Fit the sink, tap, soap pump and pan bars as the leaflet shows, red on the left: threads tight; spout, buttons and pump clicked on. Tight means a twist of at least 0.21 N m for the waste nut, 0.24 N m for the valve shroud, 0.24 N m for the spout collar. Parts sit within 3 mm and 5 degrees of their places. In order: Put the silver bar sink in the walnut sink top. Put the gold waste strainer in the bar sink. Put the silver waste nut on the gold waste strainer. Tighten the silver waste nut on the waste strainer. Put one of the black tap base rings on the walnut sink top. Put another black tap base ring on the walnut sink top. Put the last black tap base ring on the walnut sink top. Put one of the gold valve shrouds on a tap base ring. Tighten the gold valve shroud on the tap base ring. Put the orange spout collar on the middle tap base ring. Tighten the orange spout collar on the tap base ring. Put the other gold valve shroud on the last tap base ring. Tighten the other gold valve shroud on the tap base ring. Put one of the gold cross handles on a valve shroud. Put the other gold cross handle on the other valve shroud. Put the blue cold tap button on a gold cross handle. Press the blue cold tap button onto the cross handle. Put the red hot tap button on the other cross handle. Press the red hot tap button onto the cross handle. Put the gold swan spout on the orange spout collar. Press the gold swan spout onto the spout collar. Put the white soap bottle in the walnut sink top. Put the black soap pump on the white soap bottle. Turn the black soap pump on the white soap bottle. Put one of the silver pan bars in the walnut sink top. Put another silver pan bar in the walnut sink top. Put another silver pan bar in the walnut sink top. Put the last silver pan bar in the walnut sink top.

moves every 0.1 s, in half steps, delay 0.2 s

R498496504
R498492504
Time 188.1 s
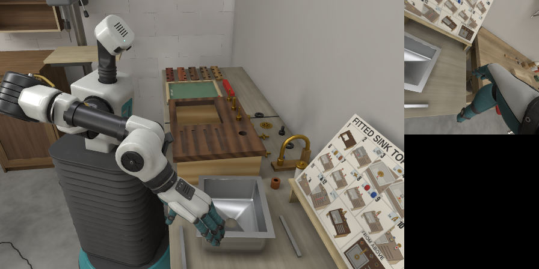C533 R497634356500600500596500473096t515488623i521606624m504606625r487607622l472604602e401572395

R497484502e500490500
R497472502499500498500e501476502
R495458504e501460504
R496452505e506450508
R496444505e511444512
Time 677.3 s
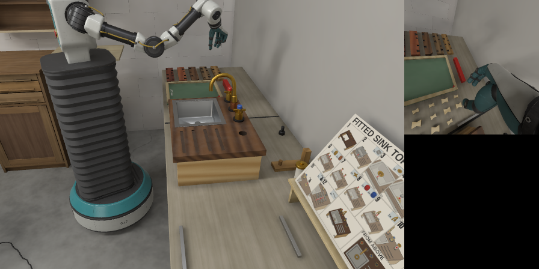C533 R516606628484598512558500581040t515519625i524574626m507574625r490540566l478539559e443597592

B495491505
B494488507
B493486508
B491484509
B490482511
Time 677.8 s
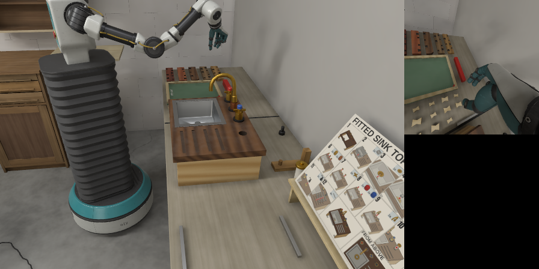C533 R516606626484598511557500582040t515519625i524574626m507574625r490540566l478539559e444597589

B489479512
B488477513
B487475514
B486474516
B485472516
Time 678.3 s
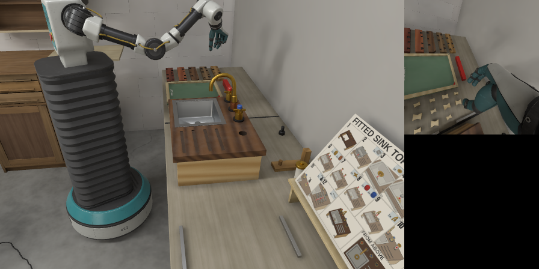C533 R516606621483598511553500584040t515519625i524574626m507574625r490540566l478539559e445597582

B484470517
B483468519
B482466520
B482464521
B481464521
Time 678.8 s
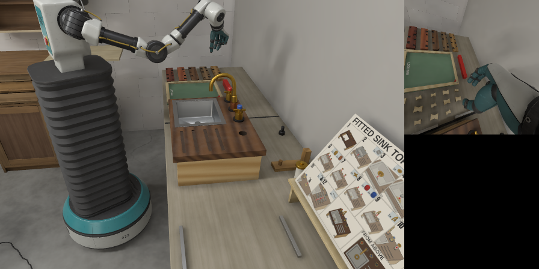C533 R517606615482598510548500588040t515519625i524574626m507574625r490540566l478539559e448597571

B480462522
B480461522
B479460523
B479459524
B478458524
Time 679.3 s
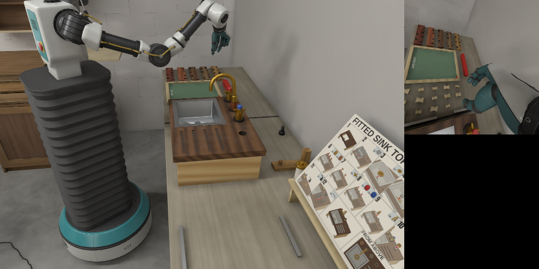C533 R518606606482598508541500591040t515519625i524574626m507574625r490540566l478539559e453597557

B478457525
B478457525
B478456525
B477456525
B477456526
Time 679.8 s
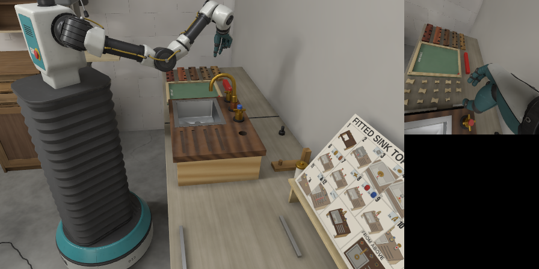C533 R520606597481598506532500595040t515519625i524574626m507574625r490540566l478539559e460597542

B477456525
B477456525
B477456525
B478457525
B478457525
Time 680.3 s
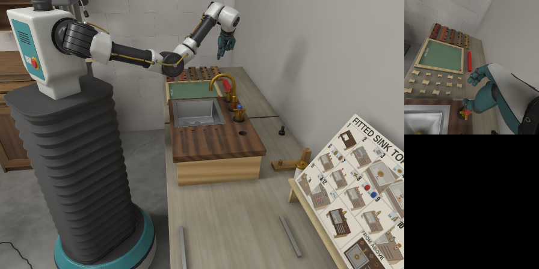C533 R523606587481598505523500597040t515519625i524574626m507574625r490540566l478539559e468597527

B478458525
B478458524
B479459524
B480460523
B480461523
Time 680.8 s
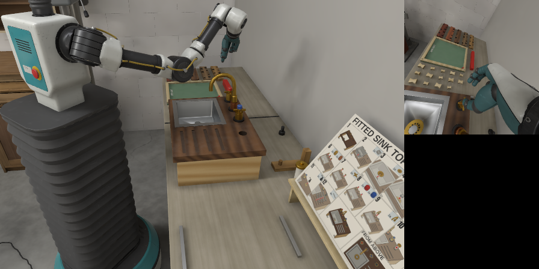C533 R526606578480598503514500599040t515519625i524574626m507574625r490540566l478539559e478597513

B480463522
B481464521
B482465520
B483466519
B483468518
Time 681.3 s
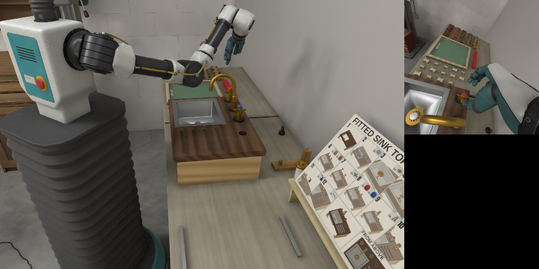C533 R530606570480598501506500600040t515519625i524574626m507574625r490540566l478539559e487597501

B484470517
B485472516
B486473516
B487475515
B488478513
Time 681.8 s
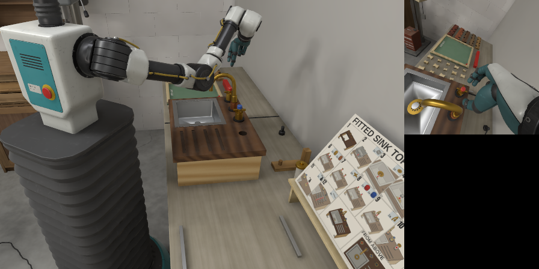C533 R535606564480598500499500600040t515519625i524574626m507574625r490540566l478539559e496597492

B489480511
B490482510
B492484509
B493487508
B494489507
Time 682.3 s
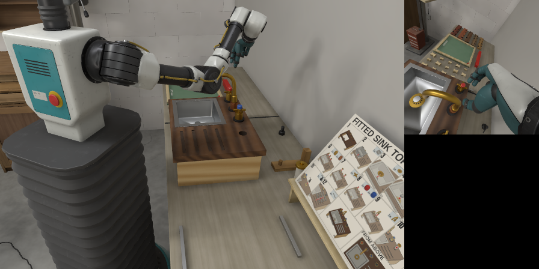C533 R537606560480598499494500600040t515519625i524574626m507574625r490540566l478539559e502597487

B495491506
B496493504
B498496502
hold
hold
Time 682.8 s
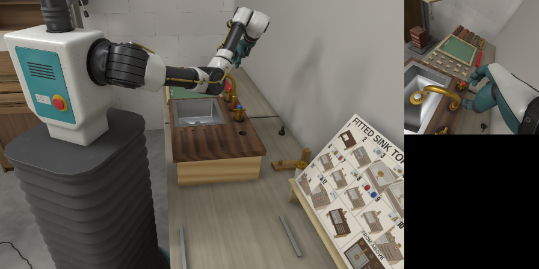C533 R539606558480598498492500600040t515519625i524574626m507574625r490540566l478539559e505597484

hold
hold
hold
hold
hold
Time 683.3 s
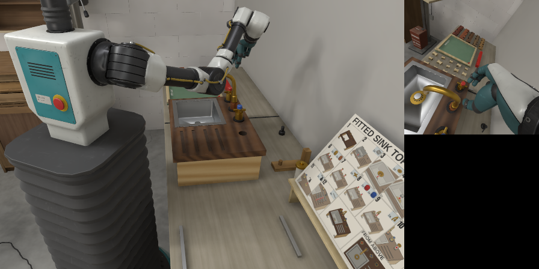C533 R539606558480598498491500600040t515519625i524574626m507574625r490540566l478539559e506597484

hold
hold
R496522495
R496548491500502500500
R496576485500502503500
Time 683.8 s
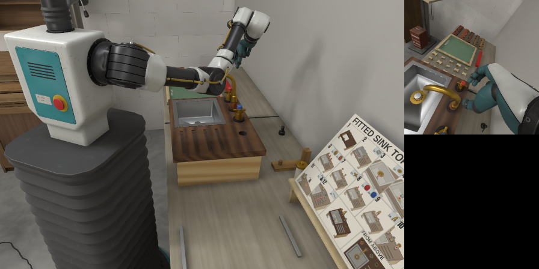C533 R539606558480598498492500600040t515519625i524574626m507574625r490540566l478539559e506597484

R496582485501502504500
R499590488499498508500
R500588493498496511500
R503582498498494514500
R504570499499492516500
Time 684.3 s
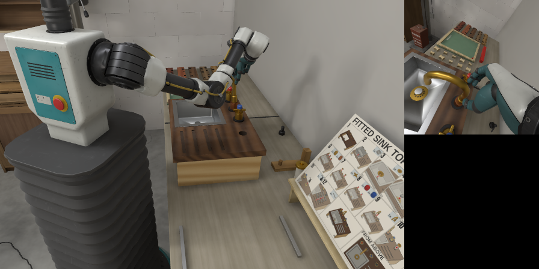C533 R539626555476597498492500600040t515519625i524574626m507574625r490540566l478539559e506607477

R503552500500494513500
R502532499500496507500
R498516497
hold
R496498498500500500500
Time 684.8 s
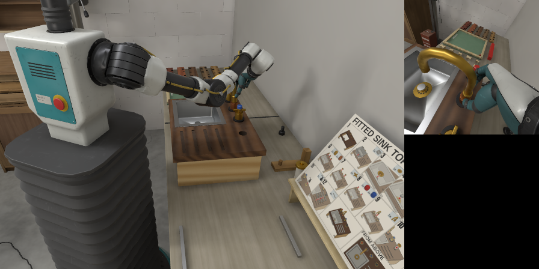C533 R540641556466594495487500599040t515519625i524574626m507574625r490540566l478539559e506606478

hold
hold
hold
Rt500506500i500494500m500495500
R496494498
Rt500505500i500494500m500495500
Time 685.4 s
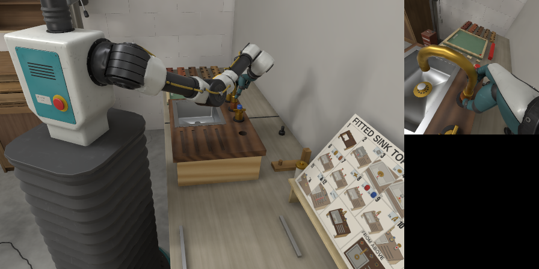C533 R540642555466594495487500599040t515519625i524574626m507574625r490540566l478539559e506606478

Rt500505500i500494500m500495500
Rt500505500i500494500m500495500
Rt500505500i500494500m500495500
Rt500505500i500494500m500495500
Rt500505500i500494500m500495500
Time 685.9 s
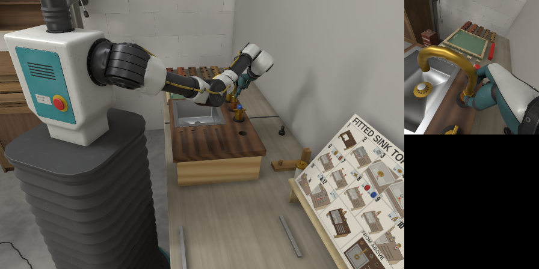C533 R540641555466594495487500599022t515528625i524564626m507566625r490540566l478539559e506606478

Rt500501500i500493500m499500500
Rt501507498i499496498m499497498
Rt501509497i499496498m500496498r500500499l501500499
Rt501512497i499495498m500493498r500500498l501500498
Rt501512497i499493498r500500497l500500497
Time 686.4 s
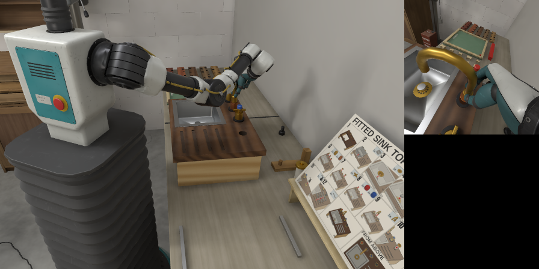C533 R540641556466594495487500599015t515531625i524558626m506563625r490540566l478539559e506606478

Rt501513497m500492498r500500497
Rt501514496i498492497r500500497l500500498
Rt502515495m499491497l500501498
Rt502516495i498491497m499491496r500501498
Rt502517495m499490496l500501498
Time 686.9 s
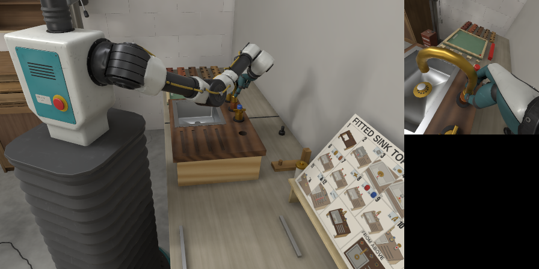C533 R540641556466594495487500599013t515532625i524558626m507562626r490540562l478539556e506606478

R498496497498504501500t502518494i498490496r500501498
R499496498498508504500t502519493i498489496m500489495
R499498498498508504500t503520493
R499498498500508503500t503521493i497489496m500488495
Rt503522492i497488496r499501499l500500499
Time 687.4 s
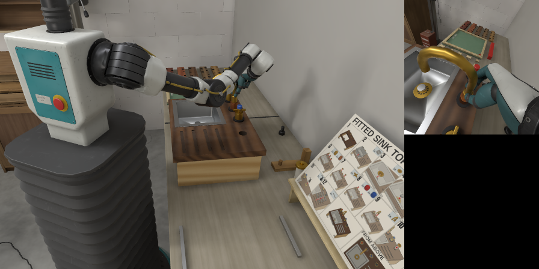C533 R540641556465594496489501599012t514533624i524558626m506562626r490541559l478541553e506606477

Rt503523491i497487495m499487494
R496496498t503524491
R496496498498500501500t504525490m499486493r500500499
Rt504526490i496486494m499485493
Rt504527489l501501499
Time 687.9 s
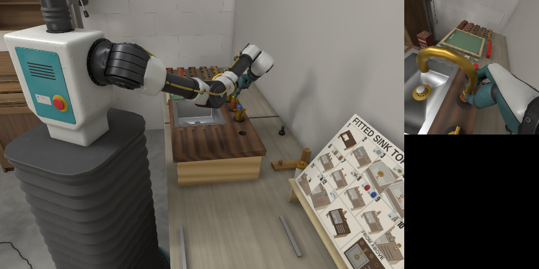C533 R540641556464593497493501600012t514533624i525558626m506562626r490542558l478541553e506607477

hold
R498498497t505529487i497484493m499484492r500501499
R498502497
R498508497t505530487i498483493m500483492
R498512497
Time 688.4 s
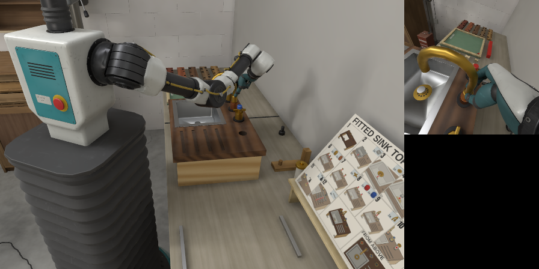C533 R540641556463593496492501600012t514533624i523558626m506562626r490542557l479542552e506606477

R498514497
R495518496
R493522498
R493526498
R495530496
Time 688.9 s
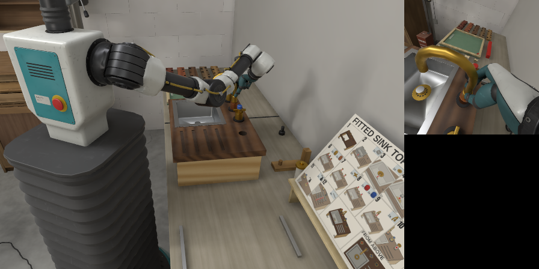C533 R540642556463593497493500600011t516533624i526557626m508562626r490543557l479542551e506606477

R495534496
R498498501500500500500
hold
hold
hold
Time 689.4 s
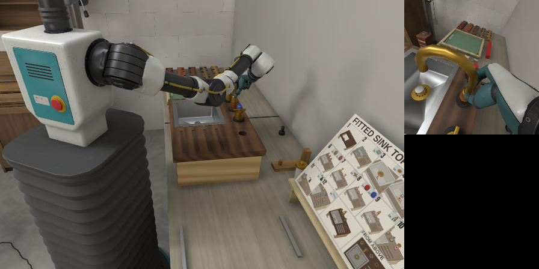C533 R540642556464593498493500600011t516534624i526558626m508563626r490543557l479542551e506606477

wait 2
R497498502
R497494502
R497492502
R497490502
hold
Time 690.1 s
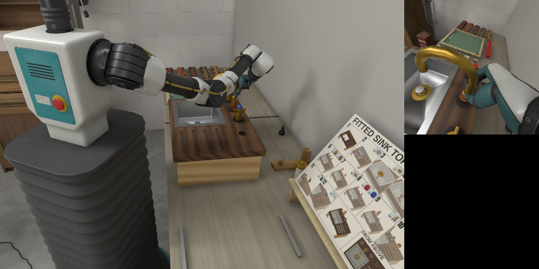C533 R541642556464593497493500600011t515533624i526557626m508562626r490543557l479542551e506606477

hold
hold
R498488501
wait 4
R497486502t502516494i497492497m498492496
R497484502t500499500i500499500m500499500
R498478501t500498500i500502500m500502500
R498468501t501497500i501504500m501505500
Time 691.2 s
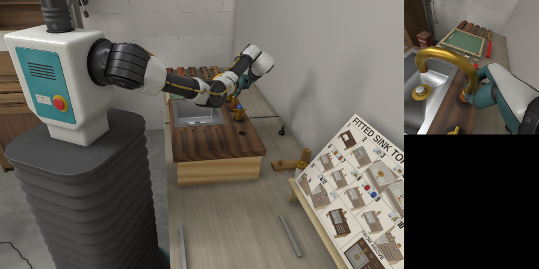C533 R540642556464593497493500600012t515532624i525557626m507562626r490543557l479542551e506606477

R497454500t501492499i501513499m500511500r500499502l500499501
R498436497t501486499i499517499m499512499r500498503l500498504
R503406490497506500500t500490500i498512500m499508500r500499503l500499503
R512390476496516498500t500496500m499503500r500497504l501498503
R532414443494536495500i499501500r500498504l501499504
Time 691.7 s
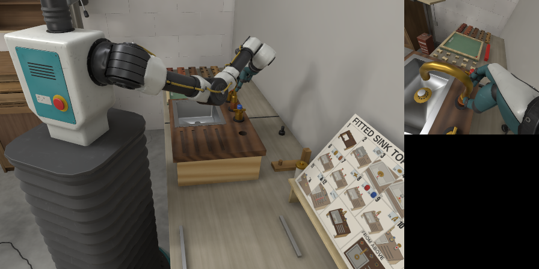C533 R541631556464593498493500600038t515520624i526572625m507573625r490541559l478540554e507604477

R552456410490556493500t500502500i499500500
R564508392487566492500r500500502l500501503
R565542391487568492500r500500502l500500502
R565564393487568492500
R563566397487568490500r500501501
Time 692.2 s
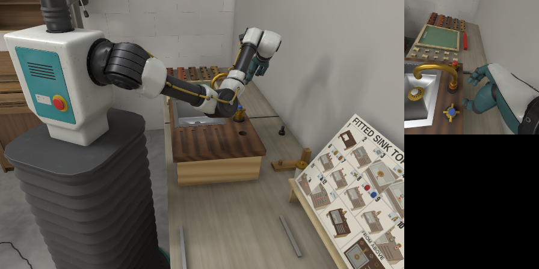C533 R553620539469595504532507594040t515519624i524575625m507575626r490539564l479539559e515609462

R561566399487568490500r500501501
R563564397487568490500
R563564397488568491500
R564564396488568491500
R563566397488568491500
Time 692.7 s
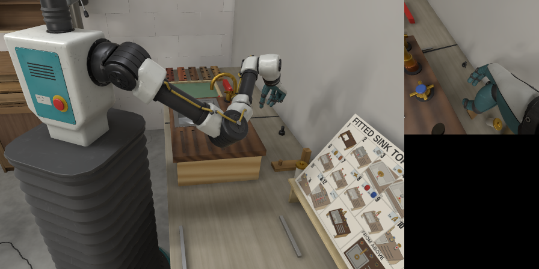C533 R570637513481598509579510560040t515519624i524575625m507575626r490540566l479539560e519615431

R564566396487570490500
R564566399487568490500
R564566399486568491500
R562566403487566492500
R557560409488562491500
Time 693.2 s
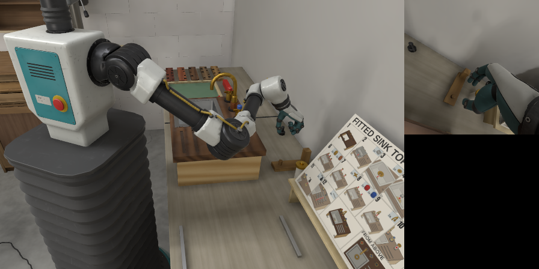C533 R587654488493600507600507505040t515519624i524575625m507575626r490540566l479539560e518614418

R543548427490550493500
R529534448494536495500
R513516475496518498500
hold
hold
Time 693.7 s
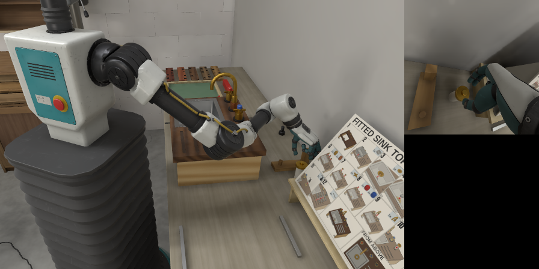C533 R600667469500600500593500463040t515520624i524575625m507575626r490540566l479539560e515619423

hold
Rt500491500i500509500m500509500
hold
hold
Ri500502500
hold
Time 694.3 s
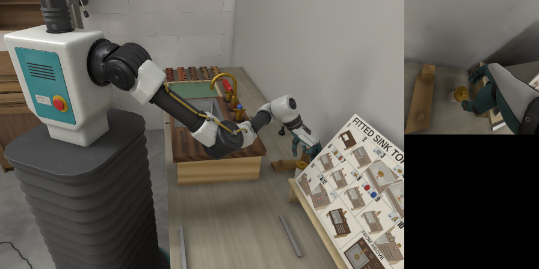C533 R600667469500600500593500462053t515513624i524581625m507581626r490540566l479539560e515620424

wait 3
R497506500500502500500
R497524500
R496536498
R497536500
R499528498
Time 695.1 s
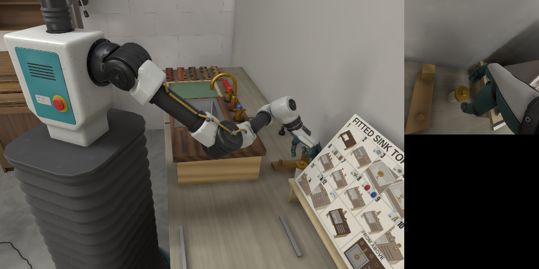C533 R600669469500600500592500462058t515511624i524583625m507584626r490540566l479539560e514620425

R497524500
R497516500
hold
R497498500
hold
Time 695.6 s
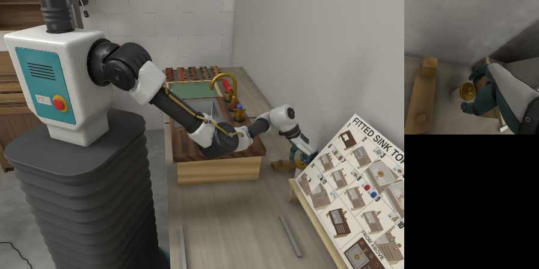C533 R600677469500600500592500462058t515511624i524583625m507584626r490540566l479539560e512623428

hold
Rt500506500i500495500m499495500
hold
Ri500495500m500495500
Rt500504500i500495500m500494500
Rt500504500i500495500m500494500
